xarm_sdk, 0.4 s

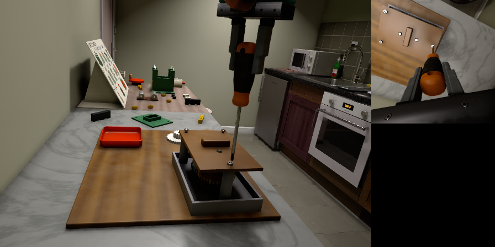R 685 58 296, -2 0 -100, -75 66 1, 33. Camera 775 509 334, 0 -95 -32, -100 -4 9
arm.set_servo_cartesian([685.1, 58.4, 296.2, 179.4, -0.8, -131.3])
arm.set_gripper_position(255)

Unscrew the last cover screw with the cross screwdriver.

arm.set_servo_cartesian([685.4, 58.4, 296.5, 180.0, -0.8, -188.7])
arm.set_gripper_position(183)
